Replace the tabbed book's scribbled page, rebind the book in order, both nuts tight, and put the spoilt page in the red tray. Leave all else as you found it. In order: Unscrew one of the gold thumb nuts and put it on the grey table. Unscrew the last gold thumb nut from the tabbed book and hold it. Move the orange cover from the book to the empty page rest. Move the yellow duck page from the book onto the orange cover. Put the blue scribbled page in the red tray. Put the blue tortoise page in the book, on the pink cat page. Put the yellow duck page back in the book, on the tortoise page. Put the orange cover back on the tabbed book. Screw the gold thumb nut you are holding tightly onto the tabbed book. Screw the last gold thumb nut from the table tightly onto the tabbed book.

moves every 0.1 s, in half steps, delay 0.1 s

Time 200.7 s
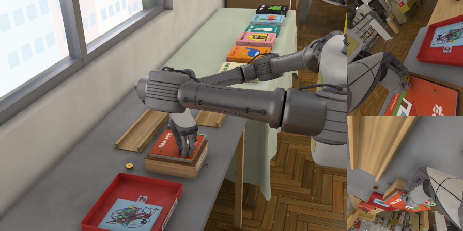C528 R485687575467498406512599494000t518544632i518557633m507548568r489546560e585654632 L496682531501600500456500590015t516465633i525433636m507436635r489453560e489604477

L498498498500570502500t500474490i498518493m499510495
L498498498500570502500t500473489m499510495
L498498498502568502500t500474490
L496498500502568502500t500474490i496518493e510464512
L496498500502570502500t500473489i496519493
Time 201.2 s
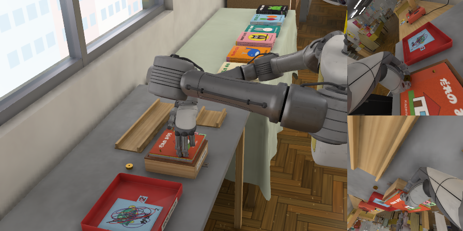C528 R485687575467498406512599494000t518544632i518557633m507548568r489546560e585654632 L496682531501600500515500599014t516465633i527433636m506437634r489453560e491597481

L498496500502570502500t500473489
L498498500502570502500t500472489
L498498500502570502500t500472488i497520492
L496498500502570502500t499472489
L498498500502570502500t499473489
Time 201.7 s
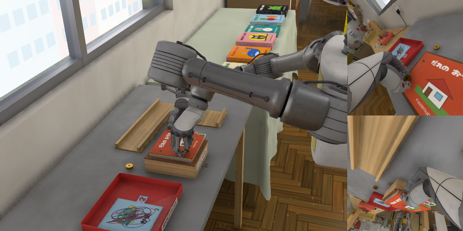C528 R485687575467498406512599494000t518544632i518557633m507548568r489546560e585654632 L496682530501600499573500568014t516465633i524432636m506437634r489453560e493587480

L498496502502566500500t499472489
L498498502502544500500t499472488m500508496
L498498502t499472488
Lt498472488
Lt498472488
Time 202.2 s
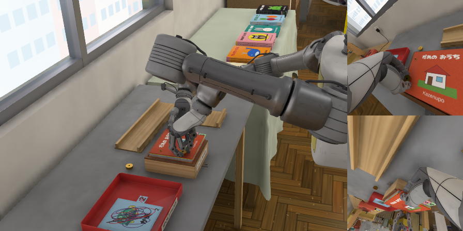C528 R485687575467498406512599494000t518544632i518557633m507548568r489546560e585654632 L496682530500600499591500542014t516465633i524432636m506438634r489453560e492583477

Lt498478492i499516494m500506497
Lt499492498i500506498m500502499
Lt500501500i500499500m500499500
hold
Li499499500m500499500
Lt500500499i499499500
Lt500502500i499497500m500498500
Lt499506500i500494500m501491500r500501503
Lt499507500i501495499m501489500r500501506
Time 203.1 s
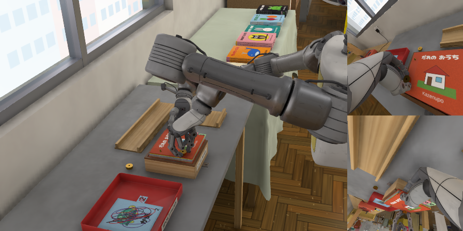C528 R485687575467498406512599494000t518544632i518557633m507548568r489546560e585654632 L495682531500600500591500542020t516468633i524430636m505435634r489453560e492583477

Lt499504501i502497500m502489501r500501506
L502496498m501496501r500501506
L502490498m501500500r500502505
L502482496m500502500r500502504
L500468496
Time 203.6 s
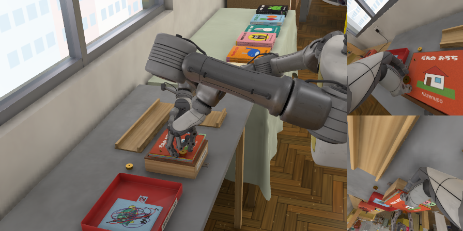C528 R485687575467498406512599494000t518544632i518557633m507548568r489546560e585654632 L495681531500600500591500542034t515474634i526425636m507423635r489456569e493582477

L498458498500494500500
L492456500500476500500
L484464500500452500500
L472476502500424500500
L464484504500404500500
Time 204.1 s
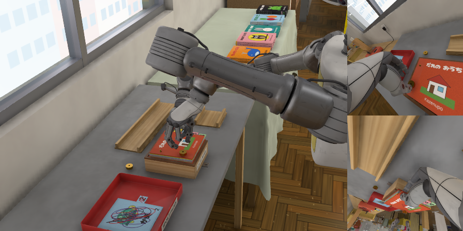C528 R485687575467498406512599494000t518544632i518557633m507548568r489546560e585654632 L493672531500600500583500556033t515474634i526425636m507425635r489457571e493578476

L460490504500392500500e502538534
L460492504500388500500e506530534
L458492504500388500500e504534530
L456492504500388500500e500542524
L450498504500388500500e496554516
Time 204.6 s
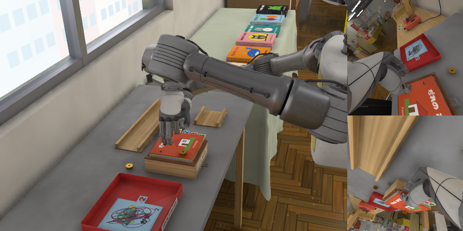C528 R485687575467498406512599494000t518544632i518557633m507548568r489546560e585654632 L483670533500600500503500600033t515474634i526425636m507425635r489457571e494586483

L448500506500388502500e492568508
L446504506502388502500
L446504506502388500500
L448506504502388500500
L450510504500388502500
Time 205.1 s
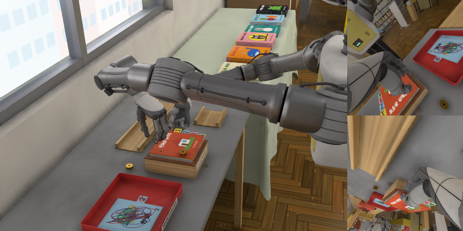C528 R485687575467498406512599494000t518544632i518557633m507548568r489546560e585654632 L469670536501600499417501556033t515474634i526425636m507425635r489457571e492602483

L452516504500388502500
L456522502502386502500
L458526502502386502500
Rt508532482i505476487 L460526502502388502500
L464528504504392502500
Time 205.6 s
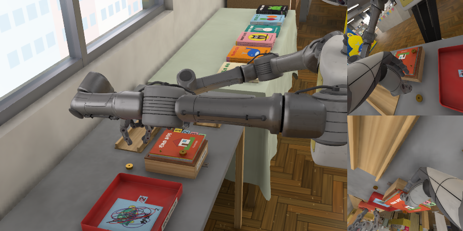C528 R485687575467498406512599494000t518544632i518557633m507548568r489546560e585654632 L457675537501600498408500460033t515474634i526425636m507425635r489457571e486611468

L468530502504400504500
L476536500504426502500
L486540500504452502500
L496538502502478502500
L502526500
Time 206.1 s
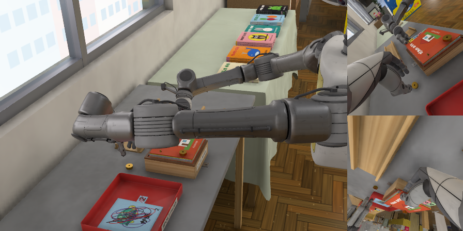C528 R485687575467498406512599494000t518544632i518557633m507548568r489546560e586654632 L449684538502600499461500408033t515474634i526425636m507425635r489457571e483612449

L504512500502500502500
L504504498
hold
hold
hold
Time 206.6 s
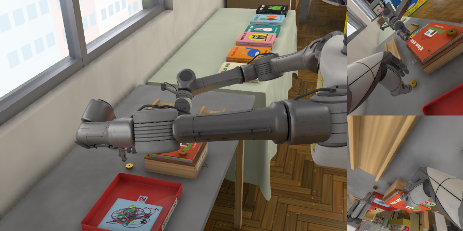C528 R485687575467498406512599494000t518544632i518557633m507548568r489546560e586654632 L449688539501600500463500407033t515474634i526425636m507425635r489457571e483615448

hold
hold
hold
L502496498
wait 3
L502508498
L502518500
L504530500500500502500
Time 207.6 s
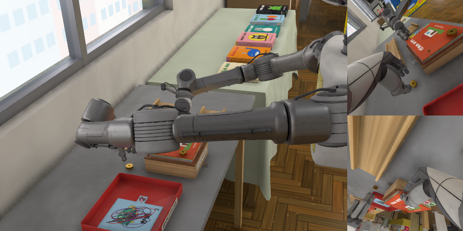C528 R485687575467498406512599494000t518544632i518557633m507548568r489546560e586654632 L449688539501600500463500407033t515474634i526425636m507425635r489457571e483615449

L502536500
L502538498
L502534498t500497500i500503500m500501500
L502524498t501494500i500507500m500505500
L502516498
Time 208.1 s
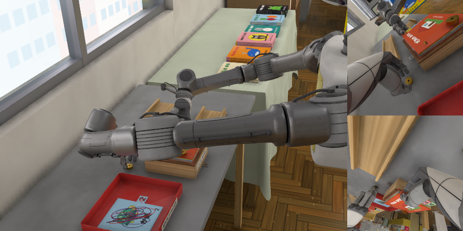C528 R485687575467498406512599494000t518544632i518557633m507548568r489546560e586654632 L449697539500600500463500407032t515473634i526425636m507425635r489457571e484621450

L502508498t501495500i500507500m500505500
Lt501496500m500505500
Lt500499500i500502500m501500500
Lt500493498i499504498m500502499r500500499
Lt501487496i499507498m500504498r500500497
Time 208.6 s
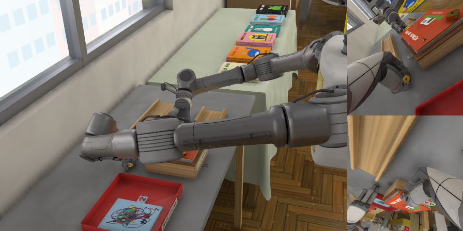C528 R485687575467498406512599494000t518544632i518557633m507548568r489546560e586654632 L449699539500600500463500407020t515468635i526433636m507431635r489457571e484622451

Lt501486495i499507497m499506497
L502496498t500490497i499506498m500504498r500500497
L502486498t500490497i499508498m500505498r500500497
L502468498t500489497m500505499r500500497
L502444498t500489497r500500497
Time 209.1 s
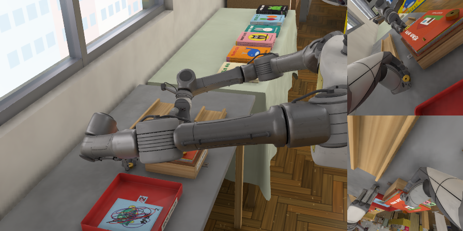C528 R485687575467498406512599494000t518544632i518557633m507548568r489546560e586654632 L449699539500600500463500407017t516466634i526434635m507432634r489457567e484622451

L504426498t500489497i498507498r500499497
L510414498t500489497r500499497
L520412496500498500500t500489497r500499497
L544424494500496500500t500489497r500499498
L570440492500492500500t500488497
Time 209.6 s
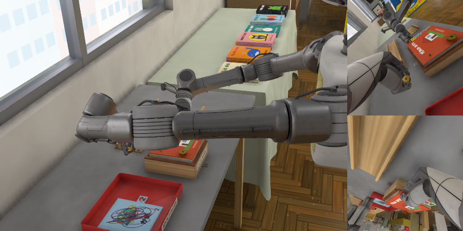C528 R485687575467498406512599494000t518544632i518557633m507548568r489546560e586654632 L450681539499600500464500407017t516466634i526434636m507432635r489456562e483609446

L594458489500490498500t500486496i499508497m500506498r500498499
L604470489500490498500t501484495i499509497
L592488490500492498500t501484495m500507497
L568500494500494498500t501484495
L538510496500496498500t500484495
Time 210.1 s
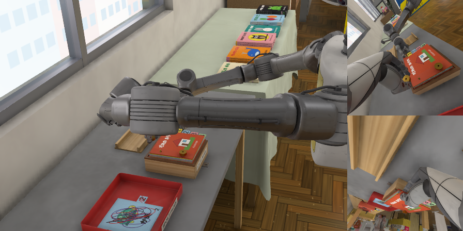C528 R485687575467498406512599494000t518544632i518557633m507548568r489546560e585654632 L472671537499600500471499404016t516466634i526435635m507432635r489453560e484594435

L516510498t500484495
Lt500484495
Lt500484495
L502498498t500484495
Lt500484495
Lt500484495
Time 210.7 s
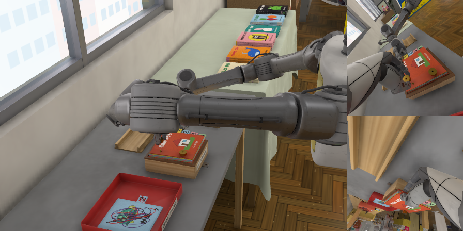C528 R485687575467498406512599494000t518544632i518557633m507548568r489546560e585654632 L477673537500600500473500404016t516466634i526435635m507432635r489453560e484594435

Lt500484495
L502500498t500484495
L502506496t500484495
L502514496t500484495
L500522496t500484495
L500526496t500484495
L500524496t500484495
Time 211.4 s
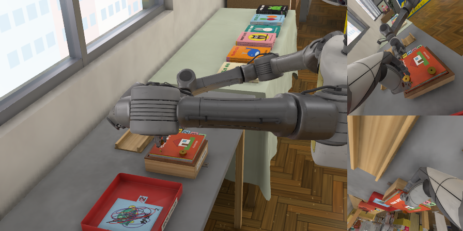C528 R485687575467498406512599494000t518544632i518557633m507548568r489546560e585654632 L477677537500600500473500404016t516466634i526435635m507432635r489453560e484596435

L502518498t500484495
L502514498t500484495
L502510498t500484495
L502506498t500484495
L502506496t500484495
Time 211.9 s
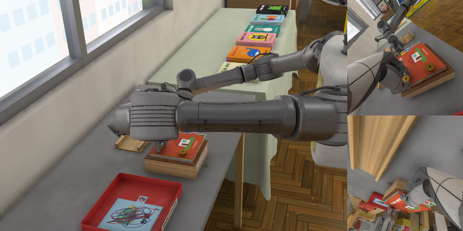C528 R485687575467498406512599494000t518544632i518557633m507548568r489546560e585654632 L476681537500600500473500404016t516466634i526435635m507432635r489453560e484599435

L502502496t500484495
Lt500484495
Lt500485495i498509497
Lt500485495
L502500498500504500500t500485495
L500500498500532500500t500485495
L500500498500566500500t500485495
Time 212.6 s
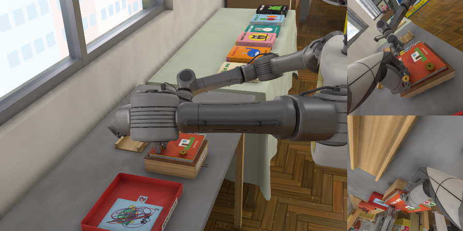C528 R485687575467498406512599494000t518544632i518557633m507548568r489546560e585654632 L477682537500600500470500405016t516465634i526435635m507432635r489453560e483601436

L498502498500598500500t500485495
L498502500500616500500t500485495
L498500502500624500500t500485495
L500500502498626500500t500485495e519514648
L500500502498628502500t500485496
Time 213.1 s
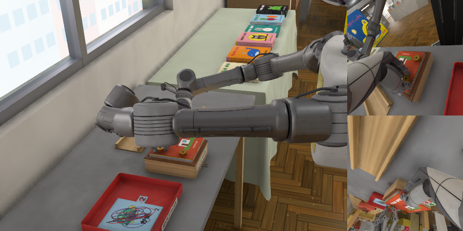C528 R485687575467498406512599494000t518544632i518557633m507548568r489546560e585654632 L476682537500600501410500456016t516465634i526434635m507432635r489453560e483611453

L500500502498628502500t500485495
L502500502498626502500t500485495
L504500504498626502500t499485495
L504500504498628502500t499485495
L504498502498628502500t499485495
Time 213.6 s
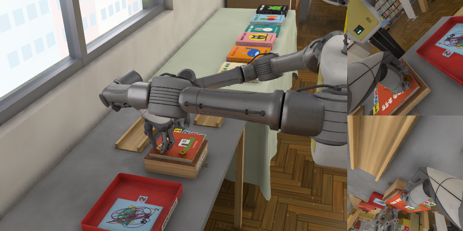C528 R485687575467498406512599494000t518544632i518557633m507548568r489546560e585654632 L476682537500600501421499561016t516465634i526434635m507432635r489453560e491609482

L506498502498628502500t499485496
L506500502498628502500t499485496
L506498500500628502500t499486496e510430504
L506498500500628502500t499486495
L506500498500626500500t499486495
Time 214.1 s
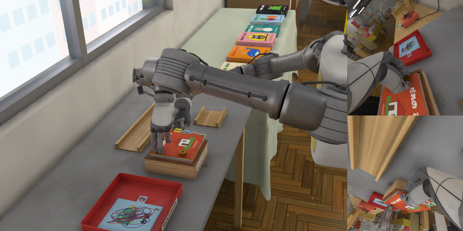C528 R485687575467498406512599494000t518544632i518557633m507548568r489546560e585654632 L476682538500600500532500595016t516465634i526434635m507432635r489453560e495589487

L506498498500626500500t499486495
L506498496500628500500t499486496
L506498496500628500500t499486496
L506498496500628500500t499486496e486458422
L506500496502624500500t499489497i498507498m499506498
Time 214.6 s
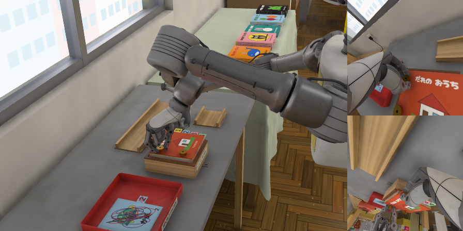C528 R485687575467498406512599494000t518544632i518557633m507548568r489546560e585654632 L477682538500600500597500524016t516465634i526434635m507432635r489453560e494578476

L506498494502610500500t500496499i499502499m500502499
L504498494502590500500t500501500i500499500m500499500
L504500496502554500500
L504498496502522500500t500501500i500499500m500499500
L504498498t500501500m500499500
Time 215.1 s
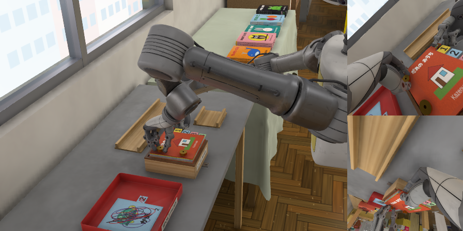C528 R485687575467498406512599494000t518544632i518557633m507548568r489546560e585654632 L477682537499600500582500443019t516467634i526432636m507430635r489453560e491573458

Lt500503500i500498500m500497500
Lt499506500i500493500m500494500r500501503
L500498498500482500500m500494500r500501506
L500498498500450498500t499504500m500497500r500501506e506506540
L502496500500418498500m500501500r500501506
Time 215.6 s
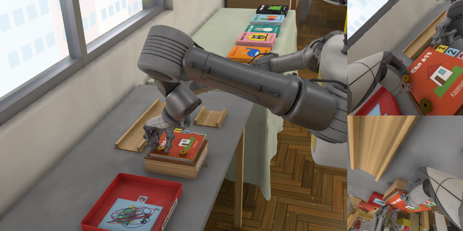C528 R485687575467498406512599494000t518544632i518557633m507548568r489546560e585654632 L477682537500600500584500445030t515472634i526426636m507424635r489454563e490573458

L502496500500392500500i500500499r500502505
L500496500498378500500
L500496498498374500500i500501500r500501502e516540590
L502496498498374500500
L502498498498374500500r500500501
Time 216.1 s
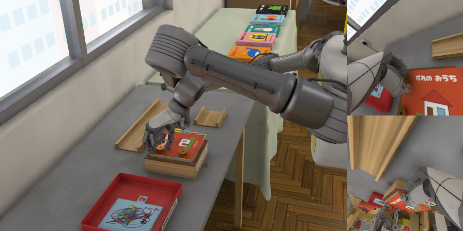C528 R485687575467498406512599494000t518544632i518557633m507548568r489546560e585654632 L477681537501600501594499533032t515473634i526425635m507425635r489457570e494578477

L502500498498372500500
L500500498498372500500
L502500498500374500500
L502500498500374500500
L502498498500374500500
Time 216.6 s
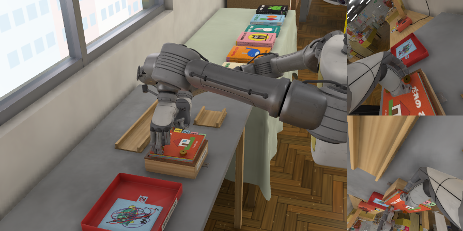C528 R485687575467498406512599494000t518544632i518557633m507548568r489546560e585654632 L477681537500600500511500599032t515473634i526425635m507425635r489457571e495594488

L500498498500374500500
L500500496502374500500
L500500494502374500500
L500500494502374498500e468532422
L502498496502374498500
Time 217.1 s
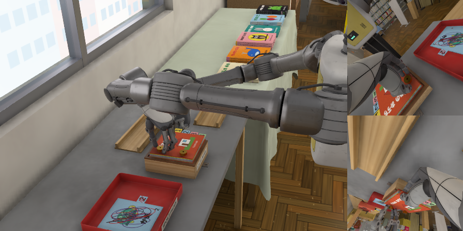C528 R485687575467498406512599494000t518544632i518557633m507548568r489546560e585654632 L477681537499600500416499554032t515473634i526425635m507425635r489457571e490609481

L502498496502372500500
L502498496502372500500
L500498496504372500500
L500498498504372500500e491476378
L502498498504382500500t500498500i500504500m500503500
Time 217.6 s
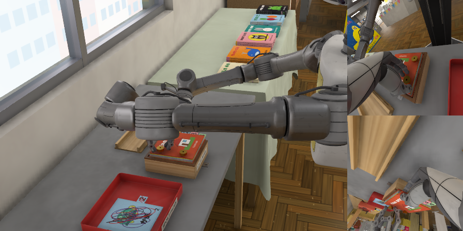C528 R485687575467498406512599494000t518544632i518557633m507548568r489546560e586654632 L477682537499600498421498439032t515473634i526425635m507425635r489457571e483607446

L502498498504398500500t501496500i500505500m500504500
L502498498504428500500i499506500m500504500
L502498498504464500500t501497500i499506500m500504500
Lt500497501i500504500m500504501
Lt500501500m500504500
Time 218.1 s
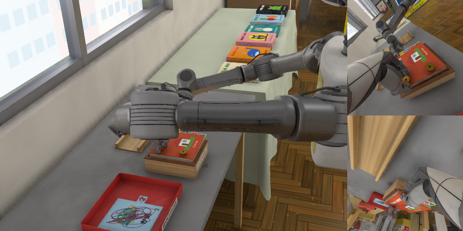C528 R485687575467498406512599494000t518544632i518557633m507548568r489546560e585654633 L477682537500600499473499404023t515470634i525432636m507430635r489457571e483598437

Lt500497499i500502499m500500499
L502498498500518500500t501490497i499505498m500502498r500500497
L502498498500550500500t501484495i498507497m499505497
L502498498500584500500t501485496i499507498r500500497
L502498498500608500500t501485496i499508498m500506498r500500497
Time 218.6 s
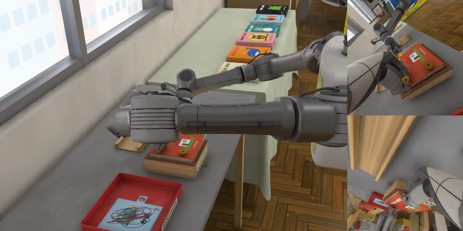C528 R485687575467498406512599494000t518544632i518557633m507548568r489546560e585654633 L477682537500600500459500409017t516467633i525435635m507433634r489457569e483602437

L502498500500622500500t500486496r500500497
L502498502500626500500t500486496r500500497
L504498502500628500500t500486496r500500497
L504498500500628502500t500486496r500499497
L504498500498628502500t500486496r500499497
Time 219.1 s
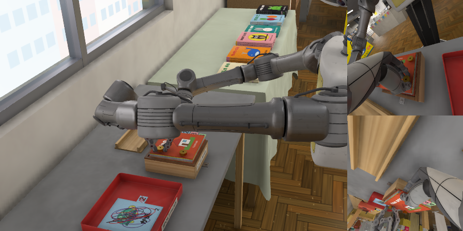C528 R485687575467498406512599494000t518544632i518557633m507548568r489546560e586654633 L477682537500600501401500488016t516467633i526436635m507433634r490456565e485612463

L504498500498628502500t500486496e543482614
L504498500498626502500t500486496r500499498
L504498500498626502500t500486496
L504498498498628502500t500486496r499499499
L504498498498628502500t500486496r499498499
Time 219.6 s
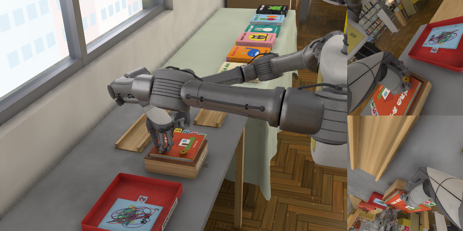C528 R485687575467498406512599494000t518544632i518557633m507548568r489546560e586654632 L477682537501600501445499584016t516467634i526436635m507433634r489455561e493605486

L504498498498628502500t500486496e514432510
L504498498500628502500t500486496
L504498498500628502500t500486496
L504498498500628502500t500486496
L504498498500628502500t499487496
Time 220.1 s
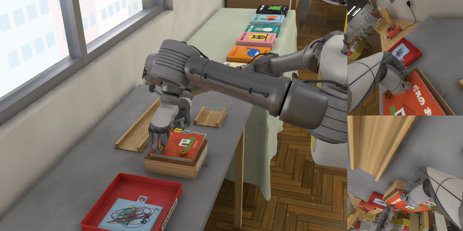C528 R485687575467498406512599494000t518544632i518557633m507548568r489546560e585654632 L477682537500600500561500579016t516466633i526435635m507433634r488453560e495585484

L504498496500628500500t499487496m499506498
L502498496500628500500t499487496e488454428
L502498496500626500500t499487496
L504498496502618500500t500493498i499504499m500503499
L504498496502602500500t500499500i500499500m501500500
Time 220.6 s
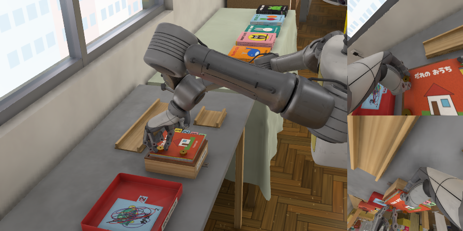C528 R485687575467498406512599494000t518544632i518557633m507548568r489546560e585654632 L477682537500600499600500491016t516466634i526436635m506434634r488453560e492575470

L502498496502574500500t500501500m501499500
L502498496502538500500i500499500
Lt500501500m500499500
Li500499500m500499500
L502498498t499505500i500495500m500495500
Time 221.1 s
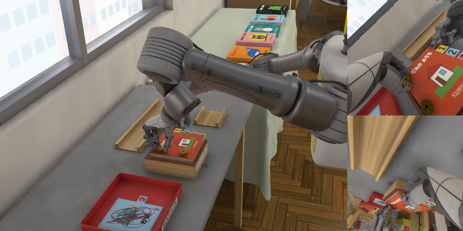C528 R485687575467498406512599494000t518544632i518557633m507548568r489546560e585654632 L477682537500600500581500442020t516468634i526433635m507432635r488453560e490573457

L502498498500490500500t499506500i500490500m500493500r500502505
L502498498500460500500t499505500i500492500r501503507e504504536
L502498498500426500500t500501501i500496500m500498501r501503507
L502496500500398500500r500501506
L500496500500382500500r500501504e516528592
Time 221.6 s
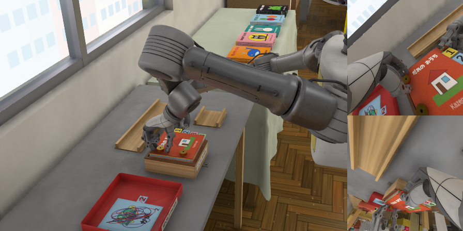C528 R485687575467498406512599494000t518544632i518557633m507548568r489546560e585654632 L477682537501600500594500465033t515474634i526424635m507424635r489456567e491574463

L500496498498374500500r500500503
L502496498498374500500t500500499
L502496498498374500500
L502498498498372500500
L502500498498374500500t500501500
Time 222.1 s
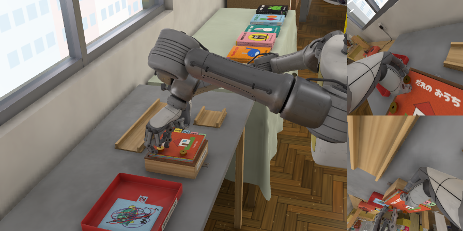C528 R485687575467498406512599494000t518544632i518557633m507548568r489546560e585654632 L476681537500600501575499566032t515473634i526425635m507425636r489456571e494583482

L502500498500374500500
L502498498500374500500
L502498496500374500500
L502500496500374500500
L502500496500372500500
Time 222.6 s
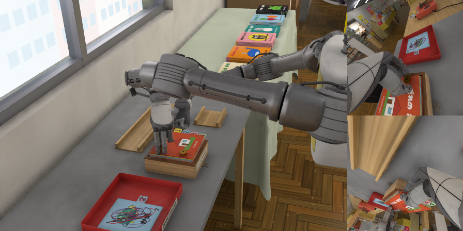C528 R485687575467498406512599494000t518544632i518557633m507548568r489546560e585654632 L477681537500600500474500597033t515474634i526425635m507425636r489456571e494601488

L500500496502374498500
L500498496502374498500e472534428
L500498496502372500500
L502498496502372500500
L500498496502372500500
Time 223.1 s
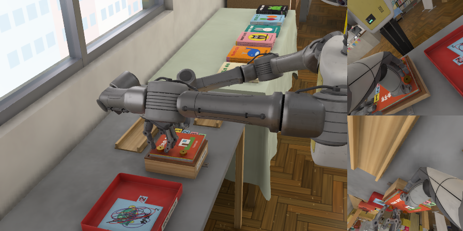C528 R485687575467498406512599494000t518544632i518557633m507548568r489546560e585654633 L477682537499600499402499519033t515474634i526425635m507425636r489456571e487610473

L500498496502374498500
L502496498504372498500
L502498498504378500500t500498500i500503500m500503500
L502498496504392500500t501496500i500505500m500506500
Rt506531482i505475486 L502498498504418500500i500505500e504454456
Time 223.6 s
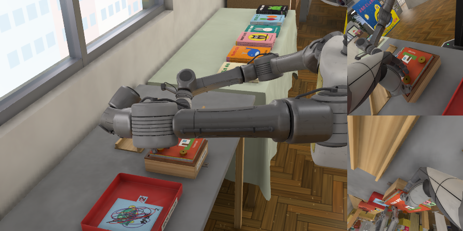C528 R485687575467498406512599494000t518544632i518557633m507548568r489546560e586654633 L477682537500600498439498421032t515473634i526425635m507426636r489456571e483607442

L502498498504454500500t501496500i500505500m500506500
L502496500504484500500t501497500i500505500
Lt500501500i500502500m500501500
Lt500496499i499501499m500501499
L502498498500510502500t500493498i499502499m500503498r500500497
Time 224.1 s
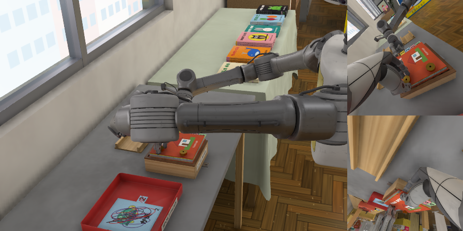C528 R485687575467498406512599494000t518544632i519557633m507548568r489546560e585654632 L477682537501600500473500404021t515470634i526433636m507433636r489456571e483600436

L502498498500538502500t500493498
L502498498500572500500t500493499i500503500m500503499r500500497
L500500498500602500500t500492499i499504499m500504499r500500497
L502498498500618500500t500491498i499505499r500500497
L502498500500626500500t500490497i499506498m500506498r500500497
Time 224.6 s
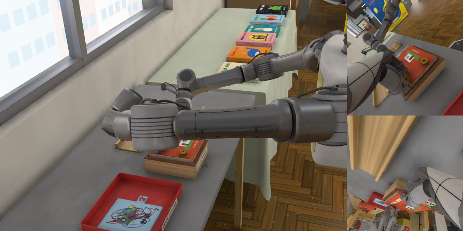C528 R485687575467498406512599494000t518544632i519557633m507548568r489546560e585654632 L476682537500600500434500425018t516467634i526433635m507434635r489456567e483608442

L502498500498626500500t500488496i499507497r500499497
L504498500498626502500t501487496i499508497m499507497r500499497
L504498500498626502500t501486496r500499497
L502498498498626502500t500486496
L502496498498628504500t500486496r500499498
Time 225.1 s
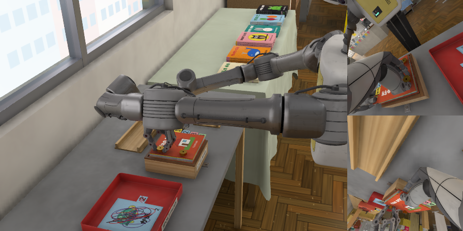C528 R485687575467498406512599494000t518544632i519557633m507548568r489546560e585654632 L477682537501600502403500526016t516467633i525433635m506435635r489455562e488612473

L502496498498626504500t500486496
L502496498498628504500t500487496r500498499e528444558
L502496498498628504500t500487496
L502496498498628504500t500487496
L500496498498626502500t500487496
